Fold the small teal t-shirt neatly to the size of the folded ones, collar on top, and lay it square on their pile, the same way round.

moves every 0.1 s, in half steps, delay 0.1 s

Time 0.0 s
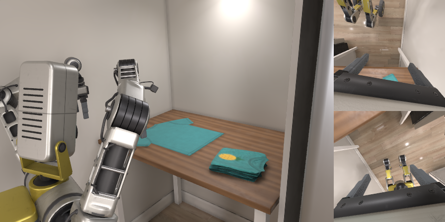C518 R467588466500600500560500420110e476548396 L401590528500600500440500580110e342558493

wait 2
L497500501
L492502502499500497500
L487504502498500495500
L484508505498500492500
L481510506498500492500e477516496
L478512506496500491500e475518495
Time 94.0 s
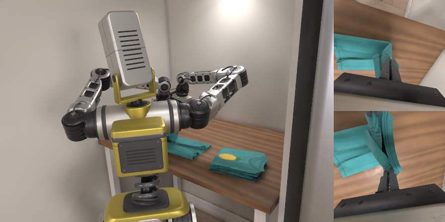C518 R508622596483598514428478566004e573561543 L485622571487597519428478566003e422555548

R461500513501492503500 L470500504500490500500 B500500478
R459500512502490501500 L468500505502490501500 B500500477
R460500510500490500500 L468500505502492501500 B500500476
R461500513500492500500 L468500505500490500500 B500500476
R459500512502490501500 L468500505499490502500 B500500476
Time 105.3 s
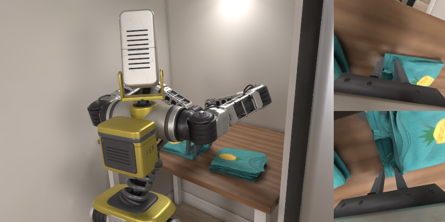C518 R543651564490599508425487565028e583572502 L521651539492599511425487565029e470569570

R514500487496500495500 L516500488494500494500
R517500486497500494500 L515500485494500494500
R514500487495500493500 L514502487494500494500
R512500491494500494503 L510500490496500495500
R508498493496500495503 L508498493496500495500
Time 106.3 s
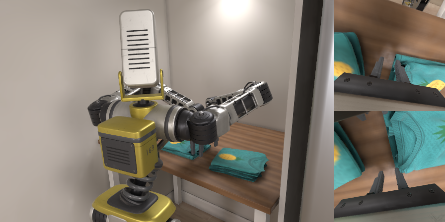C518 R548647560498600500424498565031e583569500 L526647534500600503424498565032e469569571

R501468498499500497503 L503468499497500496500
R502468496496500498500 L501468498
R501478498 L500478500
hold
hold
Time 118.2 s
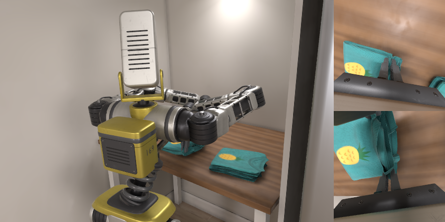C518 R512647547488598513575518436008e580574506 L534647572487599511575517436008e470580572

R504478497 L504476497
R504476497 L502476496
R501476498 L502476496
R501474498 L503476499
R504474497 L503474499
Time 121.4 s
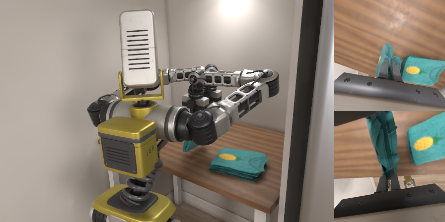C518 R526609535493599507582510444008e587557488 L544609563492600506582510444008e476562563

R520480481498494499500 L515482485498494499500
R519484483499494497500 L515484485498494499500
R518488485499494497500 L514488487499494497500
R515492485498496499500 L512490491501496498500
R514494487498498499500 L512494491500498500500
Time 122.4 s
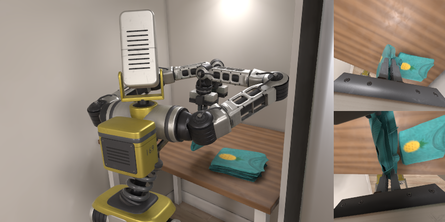C518 R532604529493600506586509449008e591557480 L549604558493600504586508449007e482560557

hold
hold
L499500502
L498500504 B500500499
R499500502500498500500 B500500497
L497500501 B500500496
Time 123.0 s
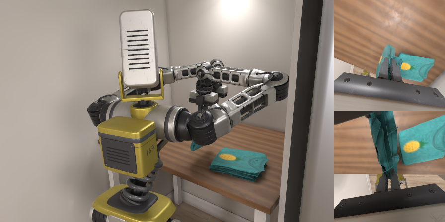C518 R532604529493600506586509449008e591557480 L549604558493600504586508449007e482561557

R499500502 L496500503500498500500 B500500495
R496500503500498500500 L495500504 B500500494
R495500504 L494500506500498500500 B500500493
R494500506500498500500 L494500506500496500500 B500500491
R494500506500496500500 L492500507 B500500490
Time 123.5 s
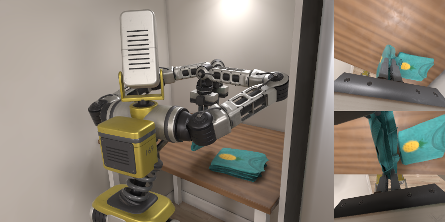C518 R533605529493600506585509448008e590557478 L550604557493600504585508448007e483560558

R494500506500496500500 L491500509500496500500 B500500489
R492500510500496500500 L489500512500496500500 B500500488
R490500510500496500500 L486500513500496500500 B500500487
R490498510500494500500 L485500515500496500500 B500500486
R490498510500494500500e491490513 L485498515500494500500 B500500485
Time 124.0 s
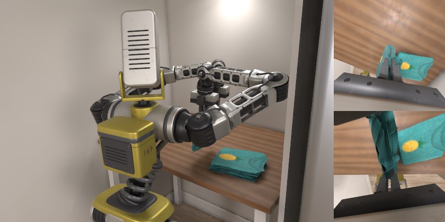C518 R533605528494600506585509447008e589557476 L551605557493600504585508448007e483560561

R489500512500494500500 L485500515500494500500 B500500484
R489500512500494500500 L481500517500494500500e482490515 B500500483
R488500514500494500500 L480500519500494500500 B500500482
R487500516500494500500 L480498519500494500500 B500500481
R487500516500492500500 L480500519500492500500 B500500480
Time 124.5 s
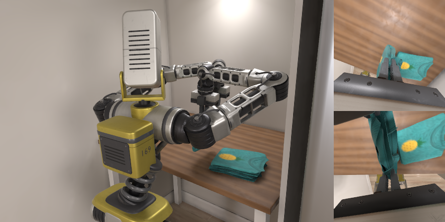C518 R534605528494600506584509447008e587556473 L551604556493600504584508447007e484559565

R486500517500492500500 L479500521500492500500 B500500479
R484500516500492500500 L476500523500492500500 B500500479
R483500518500492500500 L475500525500492500500 B500500478
R485500519500490500500 L475500525500492500500 B500500478
R483500518500490500500 L476500523500490500500 B500500477
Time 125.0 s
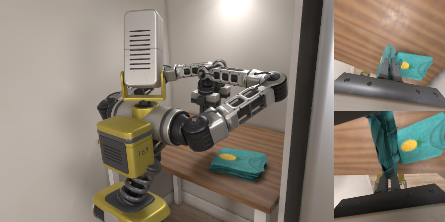C518 R534605527494600506584509447008e585556470 L552604556493600505584508446007e486559570

R482500520500492500500 L473500524500490500500 B500500477
R482500520502492501500 L472500526500490500500 B500500476
R482500520502490501500 L474500527501492503500 B500500476
R482500520501490498500 L474500527501492503500e473494520 B500500476
R481498522501490498500 L471500527500490500500e471494523 B500500475
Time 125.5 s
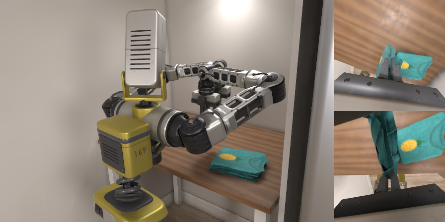C518 R534605527494600506584509446008e581555466 L552605555492600505584509446007e488559575

R480498523500490500500 L470498529500490500500e466494525 B500500475
R481500522500490500500 L471498527500490500500e471498523 B500500475
R481500522500490500500 L471500527500490500500 B500500475
R480500523500490500500 L471500527500490500500 B500500475
R481500522500490500500 L470500529500490500500 B500500475
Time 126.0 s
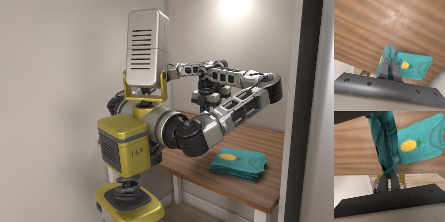C518 R534604527494600506584509446008e577555464 L552605555493600505584509446007e490559580

R481500522500490500500 L470500529500490500500 B500500475
R479500521500490500500 L471500527500490500500 B500500475
R480500523500490500500e486494525 L471500527500490500500 B500500476
R481500522500490500500 L471498527500490500500 B500500476
R481500522500490500500 L471498527500490500500 B500500477
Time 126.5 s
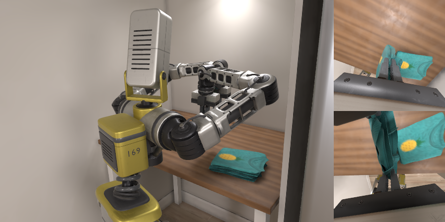C518 R534605527494600506584509446008e573555461 L552605555493600505584508446007e492560585

R481500522500490500500 L473500528500490500500 B500500477
R481500522500490500500 L473500528500490500500e470496518 B500500477
R482500520500490500500 L472500526499490502500 B500500478
R482500520502490501500 L473500524501490503500 B500500479
R482500520502490501500 L474500527502490501500 B500500479
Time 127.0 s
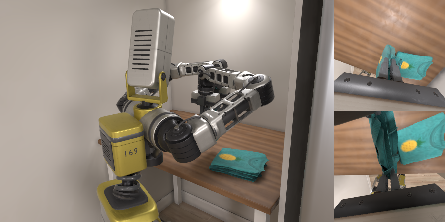C518 R534605527494600506584509447008e569555459 L552604556493600504584508447007e493560588

R483500518500492500500 L475500525500492500500 B500500480
R483498518500492500500 L476500523500492500500 B500500481
R483498518500492500500 L476500523500492500500 B500500481
R484500516500492500500 L477500521500492500500 B500500482
R487500516500492500500 L478500520500492500500 B500500483
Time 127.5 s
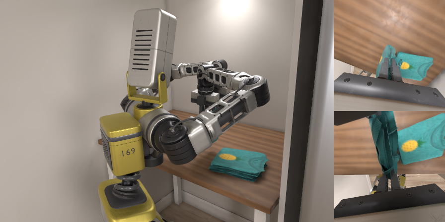C518 R534604528493600506584509447008e565556458 L551604556493600505585509447007e494561591

R487500516500492500500 L479500521500494500500 B500500485
R487500516500492500500 L480500519500494500500 B500500486
R487500516501494498500 L481500517500494500500 B500500486
R489500512501494498500 L482500515500494500500 B500500487
R490500510500494500500 L484500516500494500500e479496509 B500500488
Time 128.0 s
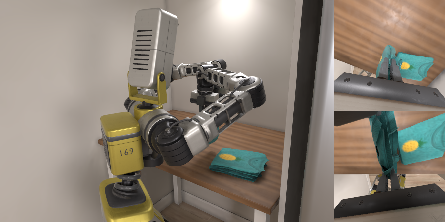C518 R533604528494600506585509448008e562556458 L551604557493600505585508448007e495562593

R490500510500494500500 L485500515500494500500 B500500490
R490500510500496500500 L485498515500494500500 B500500491
R491500511500496500500 L486500513 B500500492
R492500510500496500500 L490500510500496500500 B500500493
R494500506500496500500 L491500509 B500500494
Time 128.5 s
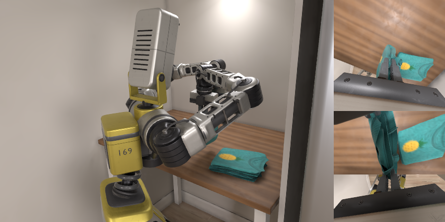C518 R533605529494600506585509448008e560556458 L550605558493600504585508448007e494562595

R494500506 L492500507 B500500496
R495500504500498500500 L493500508500498500500 B500500497
R495500504500498500500 L494500506500496500500
R498498504500498500500 L495500504
R498498504500498500500 L496500503
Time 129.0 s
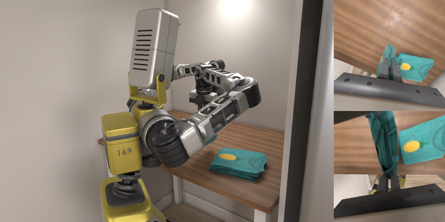C518 R532605530493600506586509449008e559556458 L549605558493600504586508450007e493563596

hold
hold
hold
hold
hold
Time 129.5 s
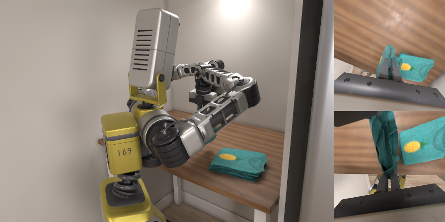C518 R532604530493600506586509450008e559556459 L548605559493600504586508450007e493563596

hold
B500500491
B500500475
L501500498 B500500459
B500500454
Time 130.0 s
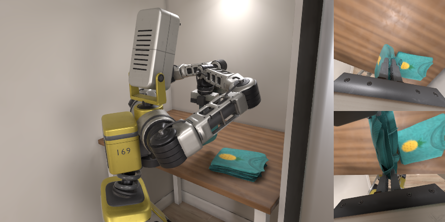C518 R536604525494600507581509443008e557556453 L555605552493600505582508443007e501563594

R501500498 L501500498 B500500460
B500500477
R499500502 L499500502
L498500504
hold
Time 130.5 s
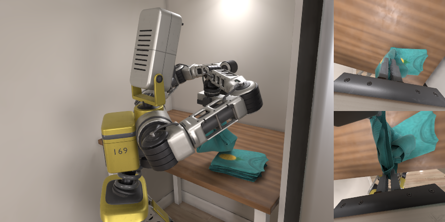C518 R539604521494600507578509438008e556556446 L560605547494600505578508438007e510563591

hold
hold
hold
R495502493500496500500 L488502498500496500500
R490504485500490500500 L475502495500490500500
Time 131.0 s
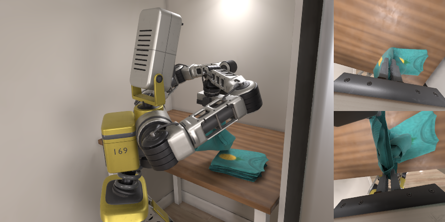C518 R539605520494600507579509439008e556556446 L559605546494600505579508439007e510563591

R488504484498488499500 L473504494498488499500
R490506485498490499500 L478506495498488499500
R492508486498490499500 L482508495500488500500
R495508488500488500500 L488508493500490500500
R498508492500488500500 L491510495500490500500
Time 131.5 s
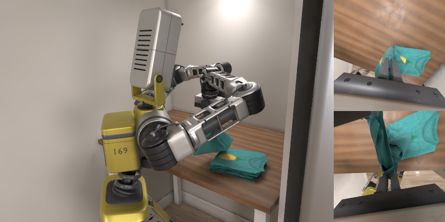C518 R537606516494600505585508448008e557557443 L553606545494600504585507448007e507564593

R499510493498490499500 L495510497500490500500
R503514495498494499500 L499512497
R506514494 L504514497500498500500
R507516495500498500500 L507518495
R510520494 L510520494
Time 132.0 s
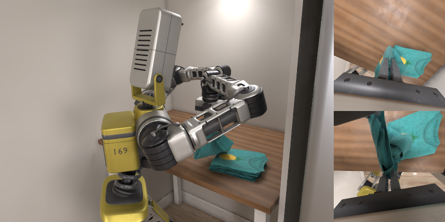C518 R537610515494600505587507452008e558559442 L553610544494600504587507452007e507565594

R513520493 L513520493
R516520493 L516520493
R516518491 L516518491
R516516491 L517516489
R519516490 L520516488
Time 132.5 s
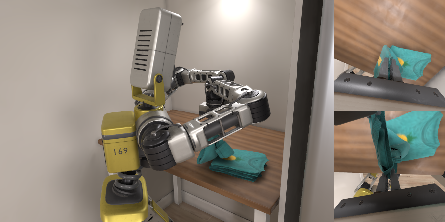C518 R542615512494600505588507452008e560562440 L557615542494600504587507452007e511567592

R523516487 L523516487
R524516486 L525516488
R524516486 L526516487e519496486
R526516487501500498500 L524516486
R526518487 L524516486
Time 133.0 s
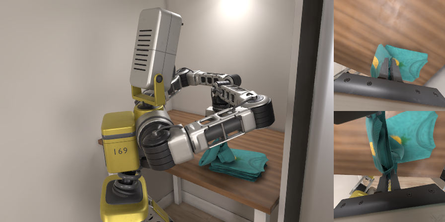C518 R548620509495600505588507452008e562565435 L564620538494600504587507452007e517567588

R524520486 L524520486
R524522486 L526522487
R527522485 L526524487
R527524485 L527524485
R527526485 L527526485
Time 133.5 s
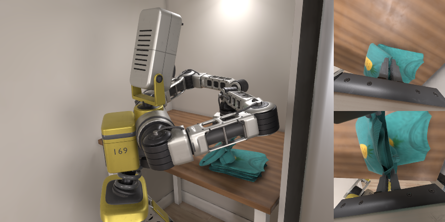C518 R555626505495600505588507452008e564569430 L571626534493600504587507452007e523569583

R527526485 L526526487
R526524487 L526524487
R523522487 L523524487
R521522487 L521522487
R520522488 L520522488
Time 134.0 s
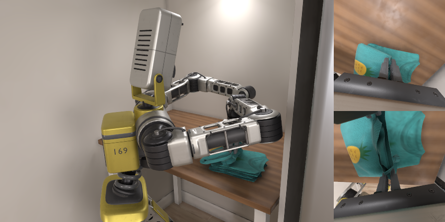C518 R562633501495600505588507452008e565573427 L578633530494600504587507452007e529572578

R519522490 L520520488
R519520490 L519520490
R519520490 L519520490
R517520489 L516518491
R515518490 L516518493
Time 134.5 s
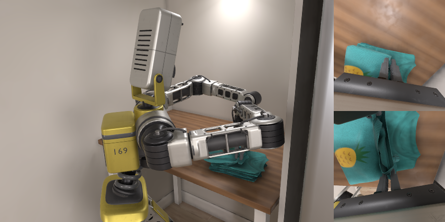C518 R567638498495600505588507452008e566576424 L583638528494600504587507452007e533575574

R514516492 L516516493
R513514493 L514514492
R513512493 L511512492e509500487
R513512493 L510512494
R510512494 L512510495
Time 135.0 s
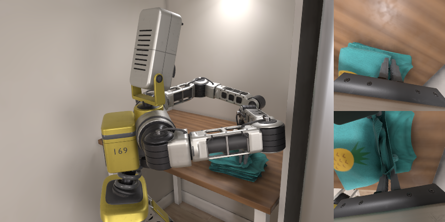C518 R570641497495600505588507452008e566578423 L586641526494600504587507452007e535577571

R510510494 L509510496
R510510494 L509508496
hold
hold
hold
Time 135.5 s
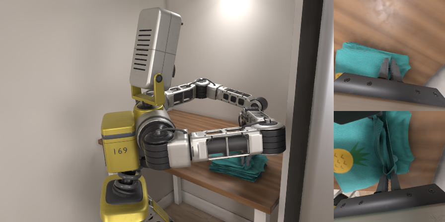C518 R571642496495600506588508452008e566579422 L588643525494600504587507452007e536578569

R503500499496500498500 L502496501497500496500
R502494501496500495500 L501490503
R501490503495500493500 L501486503496500495500
R501488503495500493500 L501486503497498494500
R501486503497500494500 L500486504497498494500
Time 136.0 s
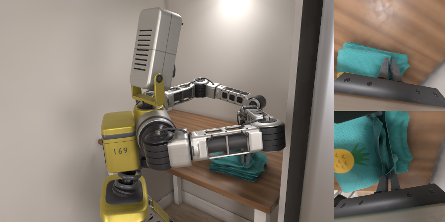C518 R572640497499600502588502452008e566577424 L588640526498600501588502452007e535577572

R498488504497500494500 L498488504497500494500
R498488504495500493500 L498490504496500491500
R498490504494500490500e496476511 L499490502494500490500
R499490502493500487500 L499490502493500487500
R497490501492500486500 L499490502492500486500
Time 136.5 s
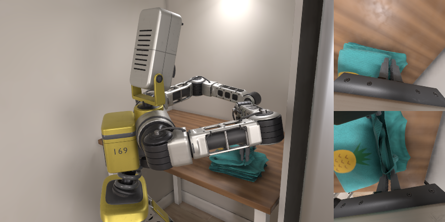C518 R571637497507600498587493452008e565572427 L587637526506600497588493452007e531576577

R496490503492500486500 L498490504492500486500
R496490503493500487500 L496490503493500487500
R497490501493500487500 L496490503493500487500
R497492501492500486500 L497492501493500487500
R496492503492500486500 L496492503493500487500
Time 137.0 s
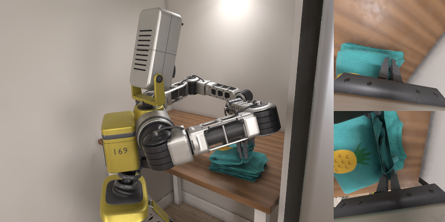C518 R571635498519598491586479453008e563568432 L587635527519598490586479453007e525576583

R495492502493500487500 L495494502492500489500e477498521
L496496500495500493500
hold
R500500500
hold
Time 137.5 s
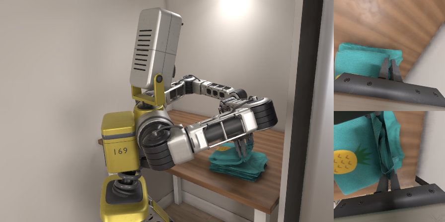C518 R570634498525596489584473453008e563566434 L586634527524596487584473454007e522576586

hold
hold
R509500496498498499500 L509500496
R518502492 L518502492499500497500
R522504489499500497500 L521504491
R518504492 L518504492
